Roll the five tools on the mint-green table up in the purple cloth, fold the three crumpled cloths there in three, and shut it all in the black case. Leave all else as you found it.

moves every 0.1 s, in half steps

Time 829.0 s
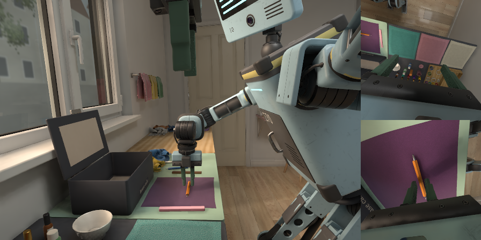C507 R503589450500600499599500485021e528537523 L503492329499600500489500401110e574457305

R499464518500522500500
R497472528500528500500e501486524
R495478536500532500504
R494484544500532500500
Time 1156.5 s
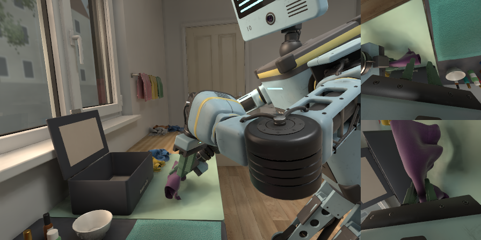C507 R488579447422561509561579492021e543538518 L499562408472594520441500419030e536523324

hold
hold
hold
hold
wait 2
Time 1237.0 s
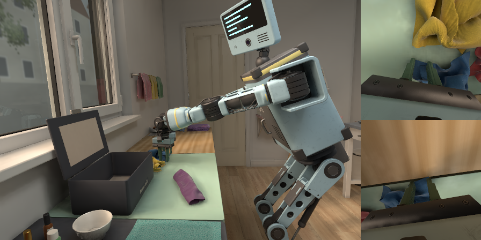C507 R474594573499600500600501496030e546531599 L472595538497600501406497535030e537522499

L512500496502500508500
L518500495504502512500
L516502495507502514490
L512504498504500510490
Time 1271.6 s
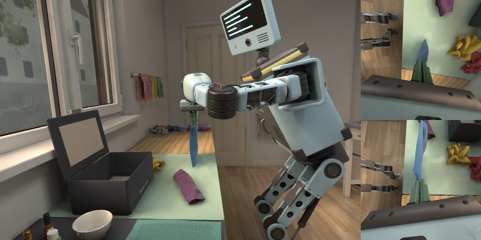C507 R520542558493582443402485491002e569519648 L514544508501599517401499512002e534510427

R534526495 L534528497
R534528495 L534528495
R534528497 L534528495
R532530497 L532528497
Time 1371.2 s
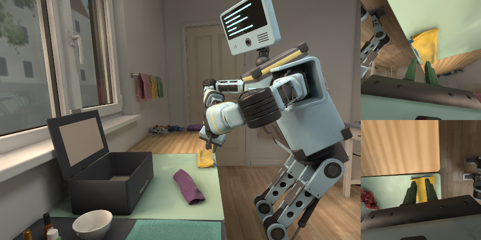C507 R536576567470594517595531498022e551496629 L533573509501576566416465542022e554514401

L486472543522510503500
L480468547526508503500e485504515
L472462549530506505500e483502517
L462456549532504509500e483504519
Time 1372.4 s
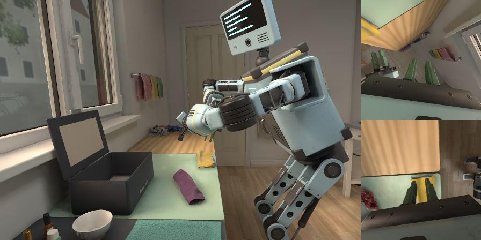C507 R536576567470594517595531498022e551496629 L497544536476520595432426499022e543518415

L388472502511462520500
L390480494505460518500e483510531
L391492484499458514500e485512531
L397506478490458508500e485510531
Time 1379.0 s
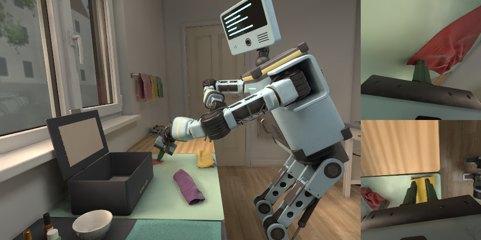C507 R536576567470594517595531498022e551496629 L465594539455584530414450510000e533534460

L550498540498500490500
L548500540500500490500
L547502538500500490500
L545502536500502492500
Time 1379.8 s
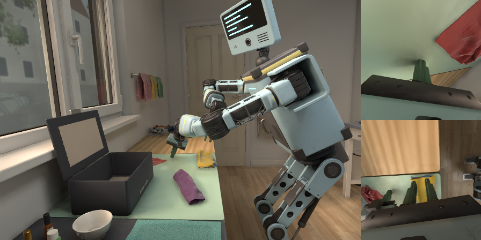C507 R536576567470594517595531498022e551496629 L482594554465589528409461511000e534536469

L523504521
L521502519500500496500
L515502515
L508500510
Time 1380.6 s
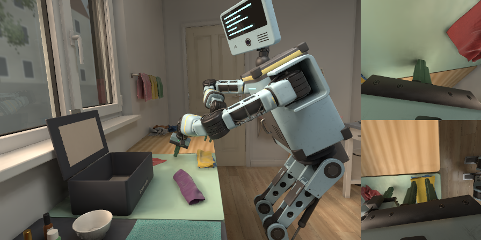C507 R536576567470594517595531498022e551496629 L486594558467590528408463511000e535537472

R480486503496504494503 L509476474500500494509
R466478501492506492500 L512462456500500492500
R458478500488508492500 L518456443500500492503
R450484502486512493500 L519458431500498492500
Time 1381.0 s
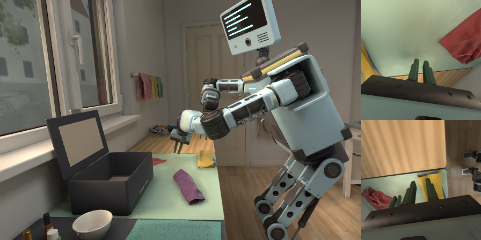C507 R529572567475596513596526492025e553494632 L489587549471592528406467511012e533534462

R444494498484512493500 L521462423498496490503
R440502490482514493500 L521466411498496490500
R437506482482514495503 L518468403498496492503
R435510474484514495500e487514480 L518474395498496492500e515480407
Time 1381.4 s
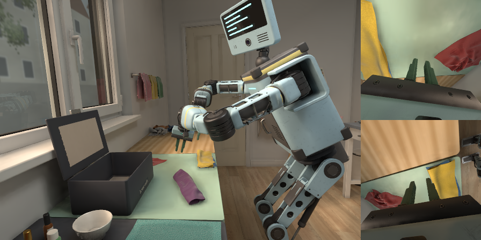C507 R515572565481598501596519478028e554497633 L494579528476594526404473508018e534532444

R433510470484516495500e483514473 L518474393498494490504e521476409
R431512465482516497500e481520469 L516478399498494490500e525478417
R431512463482516497500 L515482409498494492503
R431516461482514495500 L511488426496496492500
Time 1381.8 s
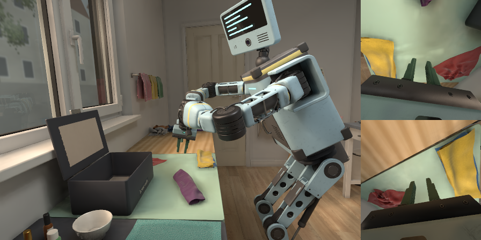C507 R502574558484598492593512466028e549501626 L496575509480595524402478505025e539527426

R431514461484514497503 L510490444496496492500
R431520463486516499500 L507496464498494492500
R433524462486516499500 L505500480500494494503
R433530460486518499500 L504500488500496496500
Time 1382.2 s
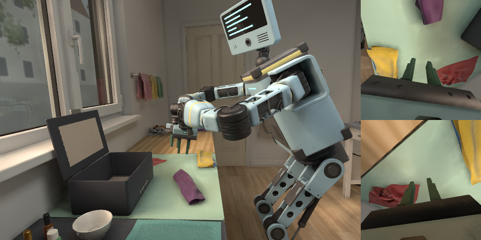C507 R485579549486597481588504453031e545508616 L498573500484596522401484501028e542526420

R432536458488518500500 L504500490500496496500
R438538460490516502500 L502500492500496496500
R447536464492514502500 L502502496500496498500
R461528473494510500500 L502500498500496498500
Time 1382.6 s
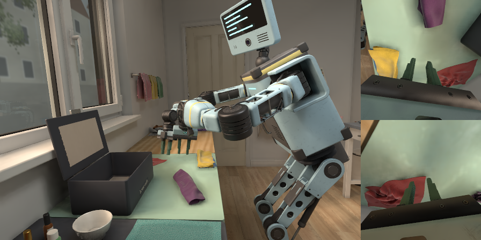C507 R472586541483596476582500443031e542516600 L499573499486597521401486498028e543526419

R475518483496506500500
R488508492
hold
hold
hold
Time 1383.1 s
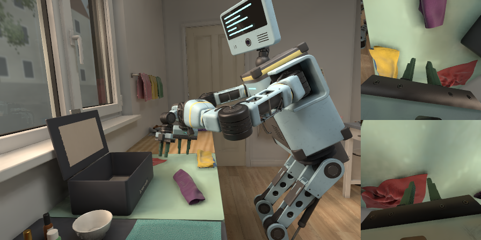C507 R470588540483595475581500442031e542519595 L499573499486597521401486498028e543526419

R498504500500504500500
R496508502500506502500
R496514502500510502500e500500498
R494518504500514502500e500500496
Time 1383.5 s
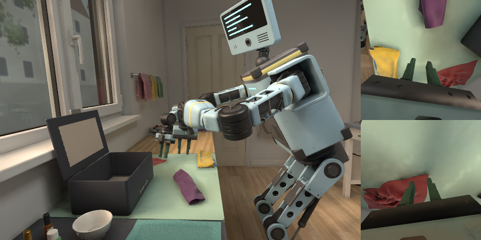C507 R469589540481595476579500439031e542519595 L499573499486597521401486498028e543526419

R494514502500512500500
R498510500500508500500
R500504500
hold
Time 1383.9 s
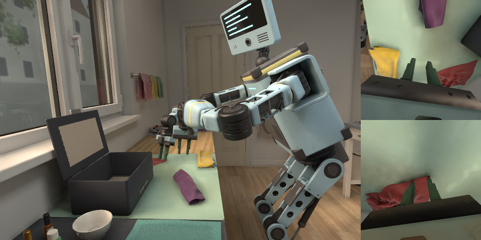C507 R469592540479595477574501433031e542520594 L499573499486597521401486498028e543526419

hold
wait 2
R500502500
R500504500
R500506500
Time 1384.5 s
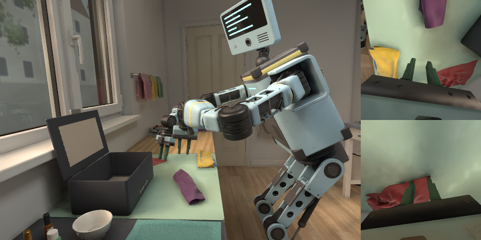C507 R469592540479595477574501433031e542520594 L499573499486597521401486498028e543526419

R500506500
R500506500500500500497
R500506500500500500496
R500508500
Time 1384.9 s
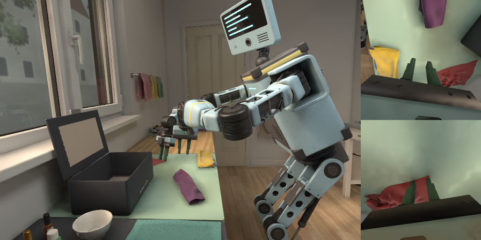C507 R469593540479595477575501433027e543520593 L499573499486597521401486498028e543526419

R500508500500500500503
hold
R500508500500500500497
hold
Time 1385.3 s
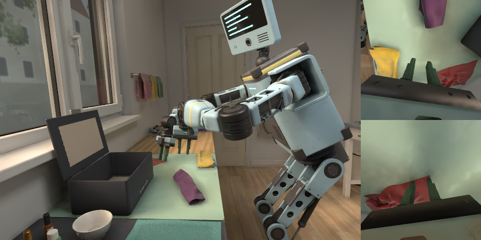C507 R469593540479595477575501434026e543521593 L499573499486597521401486498028e543526419

hold
hold
R500508502500500500495
hold
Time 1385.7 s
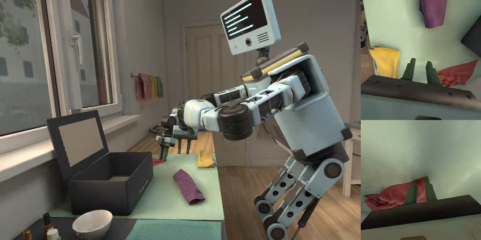C507 R469593540479595477575501434020e543521593 L499573499486597521401486498028e543526419

R500508502500500500494
hold
R500506502500500498495
hold
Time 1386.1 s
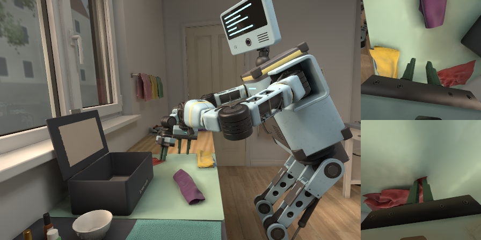C507 R469593540479595477575500434010e543521593 L499573499486597521401486498028e543526419

R500508500502500500497
hold
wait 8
R502506500
hold
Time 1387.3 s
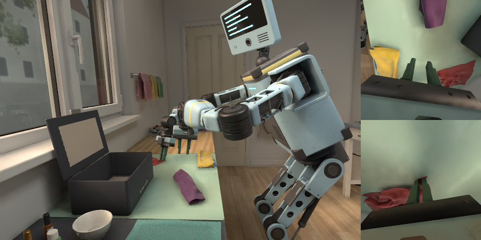C507 R468593540479595477575501434008e543521593 L499573499486597521401486498028e543526419

R500508500
hold
hold
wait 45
R500500500
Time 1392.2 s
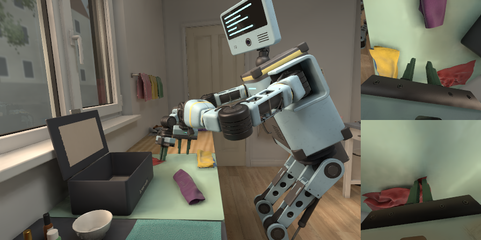C507 R468593540479595477575501434008e543521593 L499573499486597521401486498028e543526419

R502500502
R504494504
R506486504498502498500
R504480504
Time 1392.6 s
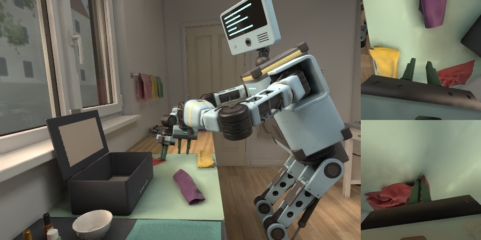C507 R469591541480595477574500433004e542520595 L499573499486597521401486498028e543526419

R504482502500500500495
R502486502500500500500
R502492502
R500498500
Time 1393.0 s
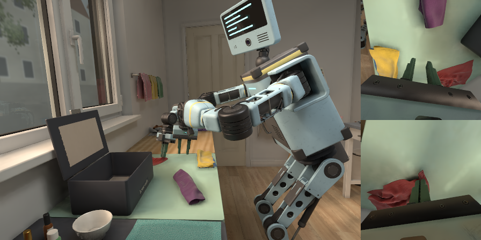C507 R470589541480595477574500433002e542518597 L499573499486597521401486498028e543526419

hold
hold
hold
R508498506502496500500
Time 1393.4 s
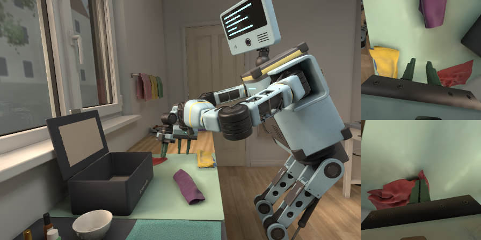C507 R470589541480595477574500433002e542518597 L499573499486597521401486498028e543526419

R517496515502490498500
R525492525502486498500
R533490533504482498500
R537490537504478498500
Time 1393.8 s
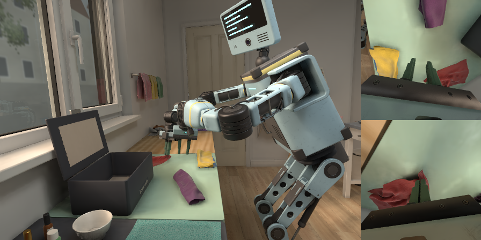C507 R475587546483596477581500441002e543517605 L499573499486597521401486498028e543526419

R537492539504476496500
R538494541506476496500e510486546
R538496541506478498500e512484546
R536500543504478498500e514490544
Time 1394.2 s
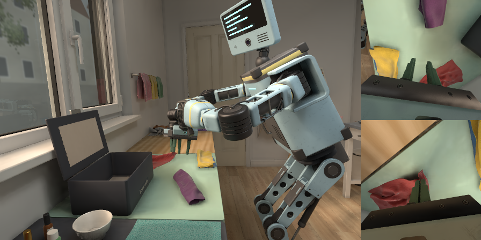C507 R483586554488597478590501455002e546514616 L499573499486597521401486498028e543526419

R534500543504478498500
R534502543506478496500
R534500545506478498500
R532500545506478498500
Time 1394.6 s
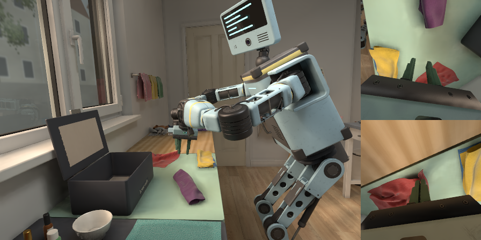C507 R490586564493598480596501471002e550513624 L499573499486597521401486498028e543526419

R532502547506478498500
R532504547506478498500
R530504547506478498500
R526504543506480498500e517490529
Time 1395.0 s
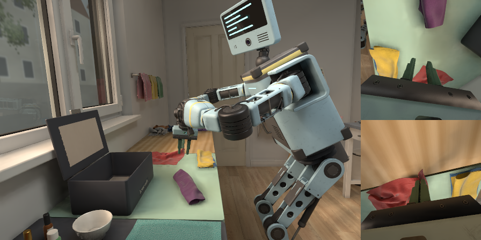C507 R497587574497599484599500487002e554512632 L499573499486597521401486498028e543526419

R521504537504484498500e515490525
R517502527502488500500
R511500518502492500500
R504500508
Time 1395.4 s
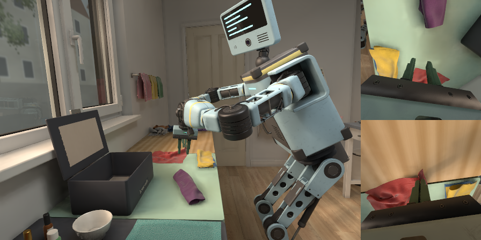C507 R501587580499599486600500497002e557511637 L499573499486597521401486498028e543526419

hold
hold
hold
L499502516498502500500
L495502532496504498500
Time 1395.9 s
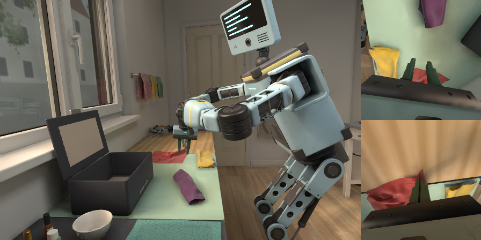C507 R501587580499599486600500496002e557511637 L499573500486597521401486498028e542526420

L492504548494504496500
R500502500500498500500 L490506558494506496500
L490508562494506496500
R500500500 L490512560492508496500
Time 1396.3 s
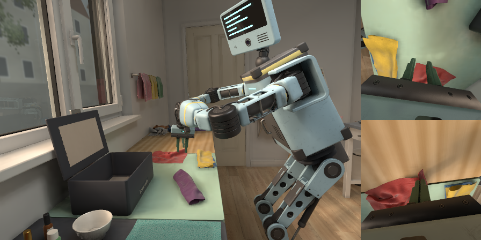C507 R501587580500599486600500497002e557511637 L497574510490598517401489502028e536527433

L490516556492508496500
L490518550492508496500
L490520544494506496500
L491522538494506496500
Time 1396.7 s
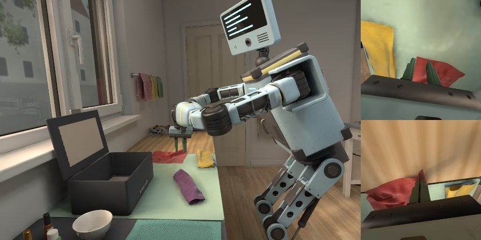C507 R501587580500599486600500497002e557511637 L495578521494599512401493509028e532527447

L491524532492508496500
L491526526492508498500
L491532520492506496500
L491536514492504496500
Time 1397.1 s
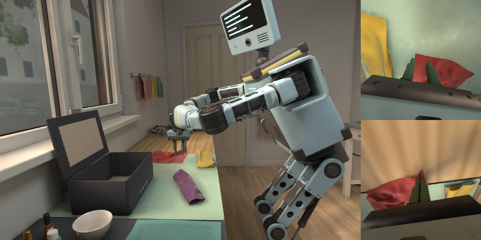C507 R501587580500599486600500497002e557511637 L493584529498600505401497515028e531528457

L492540510492502496500
L494540506494500498500e501506528
L496532504496500498500
L496522502
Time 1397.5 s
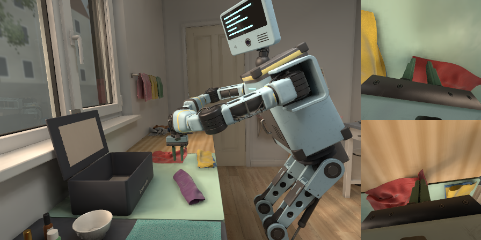C507 R501587580500599486600500497002e557511637 L492592530500600501401500516028e531530464

L498512500498498500500
hold
L500498500500500500500
hold
L500500500
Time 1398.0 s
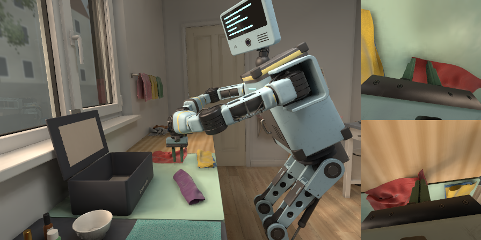C507 R501587580500599486600500497002e557511637 L492594530500600500401500515028e531530465

L500504500
L500506500
L502508500
L502508500
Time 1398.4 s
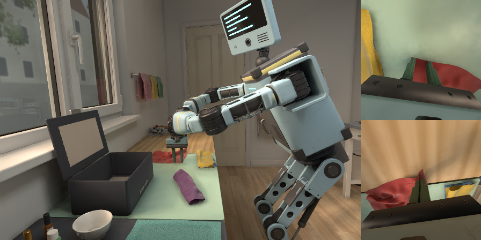C507 R501587580500599486600500497002e557511637 L492595530500600500401500515028e532531465

L500508500
L500506500
L500508500
L500508500500500500496
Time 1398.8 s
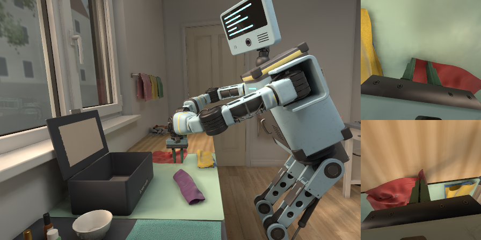C507 R501587580499599486600500497002e557511637 L492595530500600500401500515028e532531465

hold
hold
hold
L500506500500500498494
hold
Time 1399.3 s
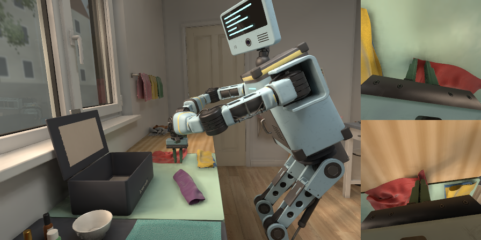C507 R501587580500599486600500497002e557511637 L491595530500600500401500515019e532531465

L502508500500500500495
hold
L502506498500500500495
hold
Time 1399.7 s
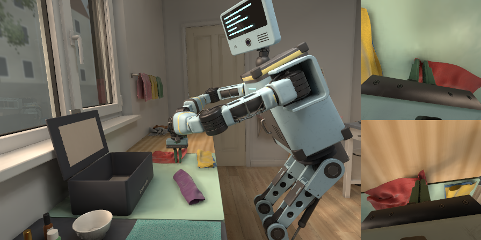C507 R501587580500599486600500497002e557511637 L492595530500600500401500515010e532531465

L500508498498500498497
hold
L502508500500500500495
L502508500500500500500
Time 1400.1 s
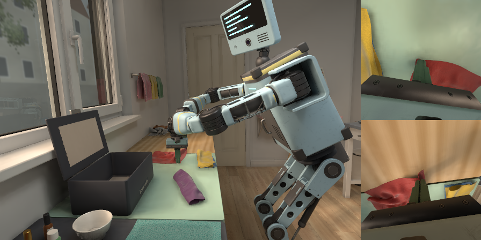C507 R501587580499599486600500497002e557511637 L491595530500600500401500515000e532531465

hold
hold
L502506498
hold
hold
L502508500
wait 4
L500500500
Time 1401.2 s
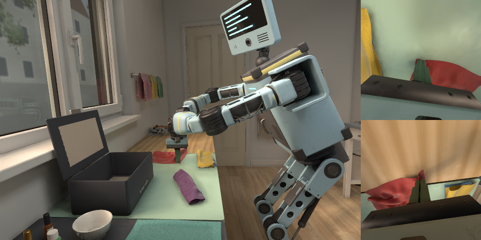C507 R501587580499599486600500497002e557511637 L491595530500600500401500515000e532531465

L502500498
L502494498
L502486498
L500480500
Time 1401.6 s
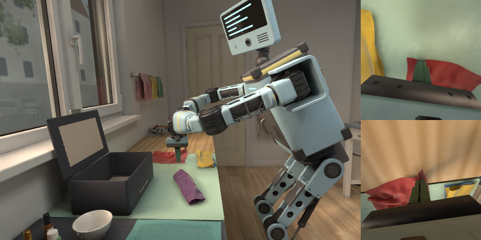C507 R501587580500599486600500497002e557511637 L492593530500600500401500515000e532531464

L500482500
L500486500
L500492498
hold
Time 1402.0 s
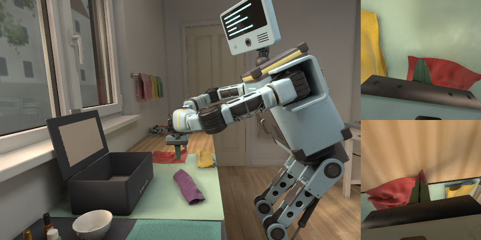C507 R501587580500599486600500497002e557511637 L492591530500600500401500515000e531529464

hold
hold
L502500504500500500510
L506502506500500500525
L510504508
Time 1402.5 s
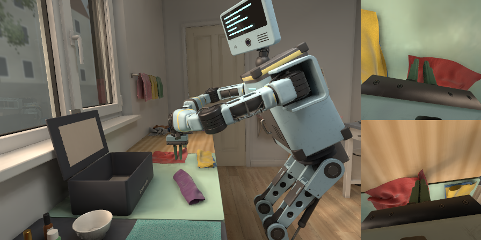C507 R501587580500599486600500497002e557511637 L492591531500600500401500515021e531529464

L512504508500498500520
L510506508
L506508506
L502512502
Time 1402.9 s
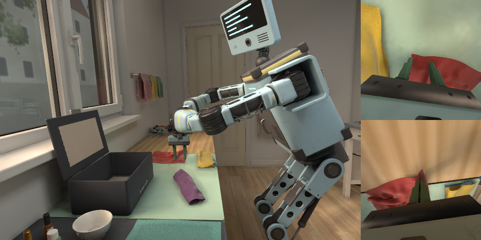C507 R501587580500599486600500497002e557511637 L494592532500600500401500514041e532531464

L500512500
L500510500
L500508500
hold
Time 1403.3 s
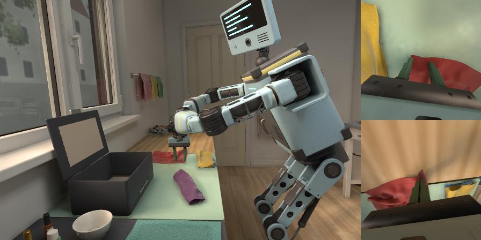C507 R501587580500599486600500497002e557511637 L494594532500600500401500514041e532532465

hold
hold
L498500502
L498504502
L500508500
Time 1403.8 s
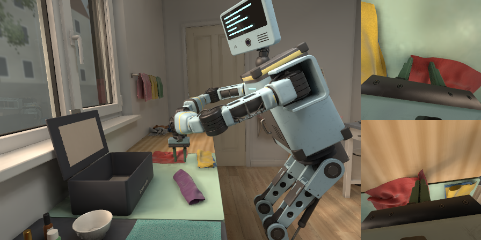C507 R501587580500599486600500497002e557511637 L494595532500600500401500514041e532532465

L502508498
L500508500
L500510500
hold
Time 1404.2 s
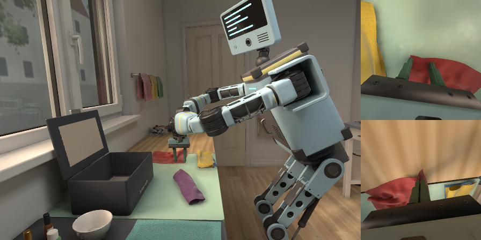C507 R501587580499599486600500497002e557511637 L494595532500600500401500514041e532532465

hold
L500508498500500498494
hold
hold
L502506500
